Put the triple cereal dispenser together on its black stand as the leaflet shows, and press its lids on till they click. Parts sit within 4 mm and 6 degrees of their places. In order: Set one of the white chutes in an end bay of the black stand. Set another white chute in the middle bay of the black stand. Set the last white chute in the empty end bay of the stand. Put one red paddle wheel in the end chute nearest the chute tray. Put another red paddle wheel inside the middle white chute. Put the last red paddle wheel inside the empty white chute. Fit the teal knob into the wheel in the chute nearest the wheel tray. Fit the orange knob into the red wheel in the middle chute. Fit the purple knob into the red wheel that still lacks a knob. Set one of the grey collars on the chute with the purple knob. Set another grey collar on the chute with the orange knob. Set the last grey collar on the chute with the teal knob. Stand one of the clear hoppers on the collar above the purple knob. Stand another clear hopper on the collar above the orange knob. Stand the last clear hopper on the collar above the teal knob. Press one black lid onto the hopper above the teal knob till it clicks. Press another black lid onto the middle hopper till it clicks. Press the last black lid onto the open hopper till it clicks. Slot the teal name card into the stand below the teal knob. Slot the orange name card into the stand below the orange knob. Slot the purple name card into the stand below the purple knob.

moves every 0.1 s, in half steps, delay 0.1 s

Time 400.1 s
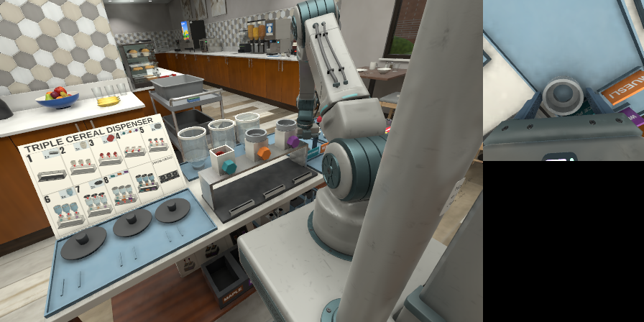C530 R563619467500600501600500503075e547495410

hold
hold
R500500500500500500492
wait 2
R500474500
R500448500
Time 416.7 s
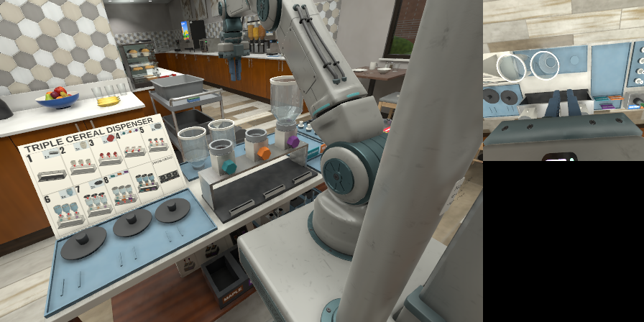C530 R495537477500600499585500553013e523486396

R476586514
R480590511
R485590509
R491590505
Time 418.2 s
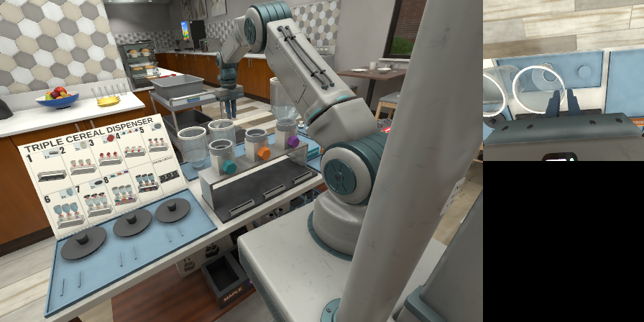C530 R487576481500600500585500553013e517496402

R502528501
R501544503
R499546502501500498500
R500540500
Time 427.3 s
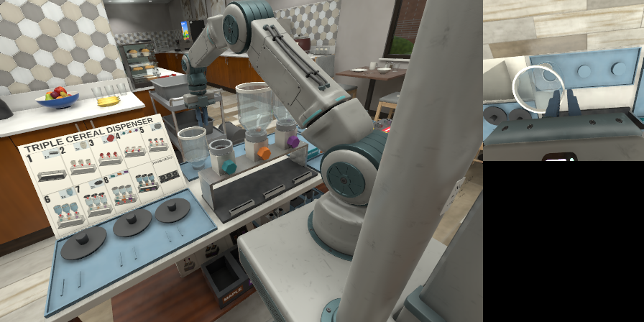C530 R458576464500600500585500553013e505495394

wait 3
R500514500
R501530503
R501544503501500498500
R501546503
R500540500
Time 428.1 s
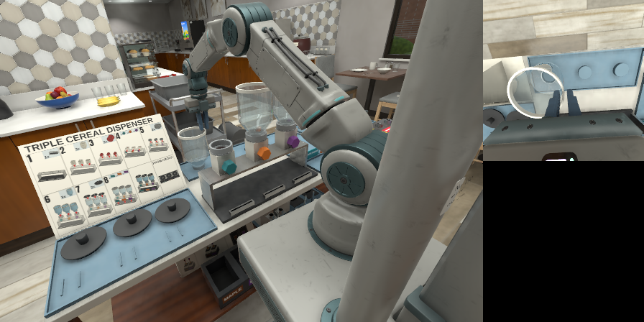C530 R458581464500600500585500553013e504497395

R500530500
R499514502
hold
R500500500
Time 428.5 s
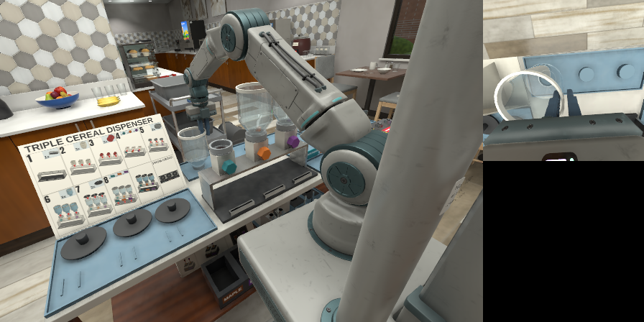C530 R458588464501600500585499553013e503499396

R500500500500500500486
hold
hold
hold
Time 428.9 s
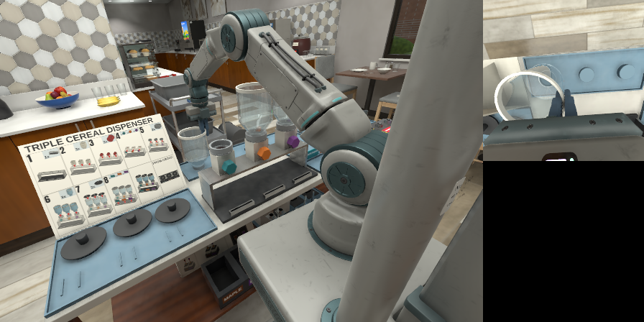C530 R458588465501600500585499553004e503499396

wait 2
R500476500
R501450498
R501422498
R503412497
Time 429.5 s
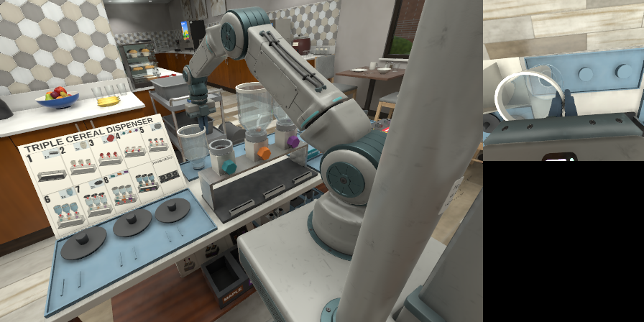C530 R458585465501600500585499553004e504498395

R503406499
R503406497
R503406493
R508406488
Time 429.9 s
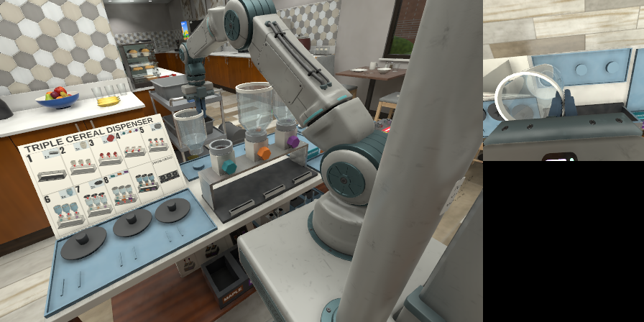C530 R458565464501600501585499553004e506493392

R513402482
R518400473
R528414456
R538436438
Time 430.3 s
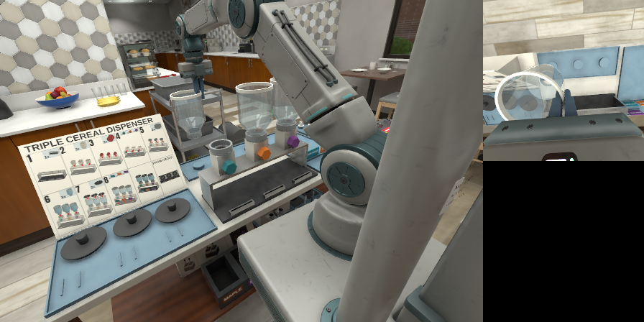C530 R461546461501600501585499553004e510487388

R549454423
R556460413
R559468408
R559470406
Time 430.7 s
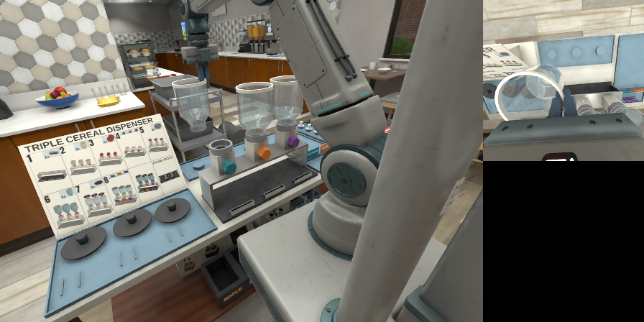C530 R470536446500600501585499553004e520473374

R559474406497500501500
R559476406
R559480406
R558484410
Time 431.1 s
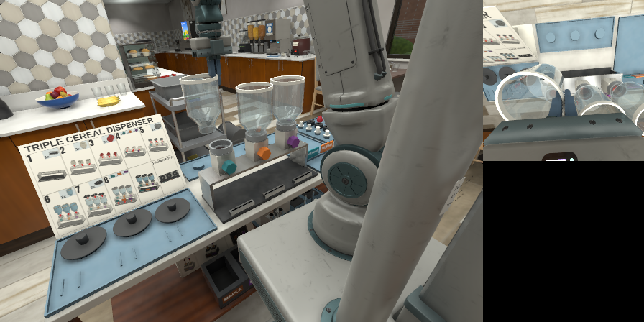C530 R480531430500600500585500553004e533463357

R548494427
R534504447
R517518472
R504522491
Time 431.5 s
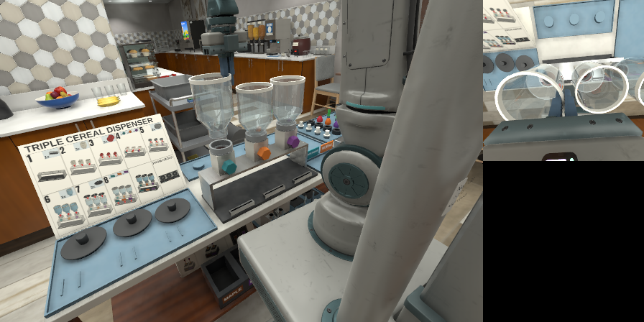C530 R491529413500600500585500553004e545460344

R500516500
hold
hold
hold
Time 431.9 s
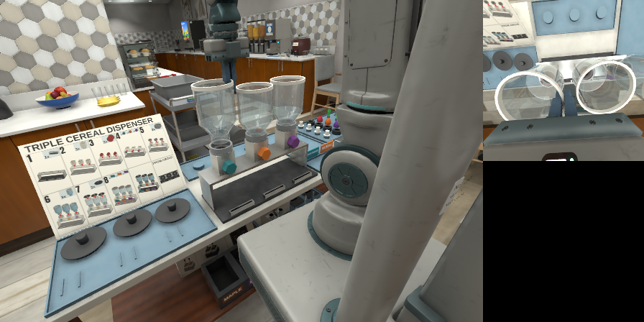C530 R492533411500600500585500553004e545460343

hold
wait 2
R500508500
R500518500499500502500
R500528500
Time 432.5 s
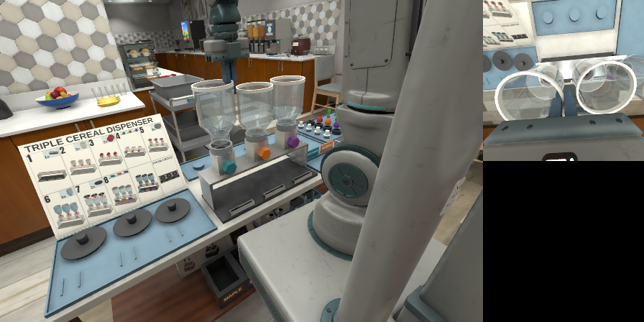C530 R492534411500600500585500553004e545460343

R500528500
R500526500
R500522500
R502514501
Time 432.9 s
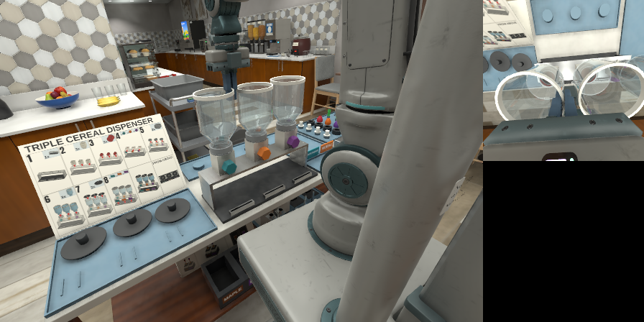C530 R492540411499600500585501553004e544460344

hold
hold
hold
R500500500502500501512
hold
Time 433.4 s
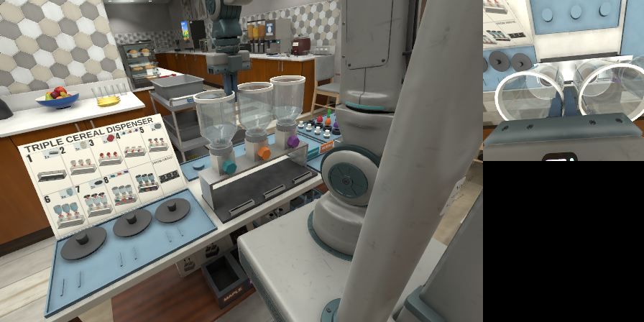C530 R492541411499600499585501553004e544460344

R500500500500500500500
hold
hold
hold
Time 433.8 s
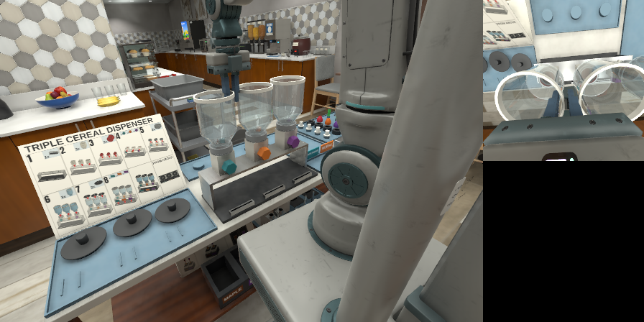C530 R492541411499600500585501553016e544460344

R500474500
R498450499
R491432496
R480436491
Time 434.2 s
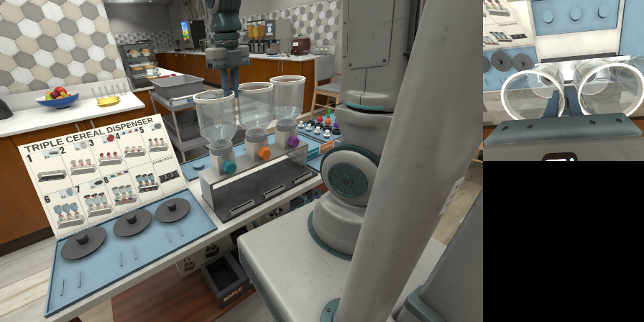C530 R492536411499600500585501553016e545460343

R454448481
R428462470500500500532
R403476461
R394484457
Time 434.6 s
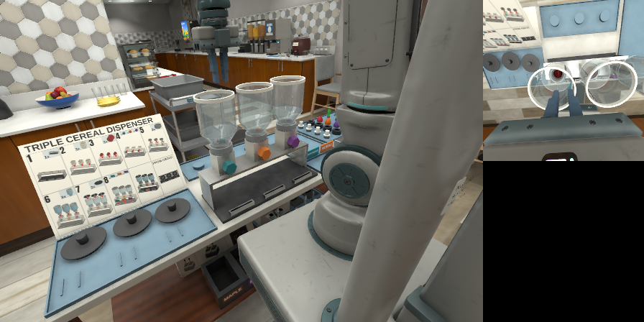C530 R484525408499600500585501553022e543460344

R389492455
R389496455
R389498455
R389500455500500500500
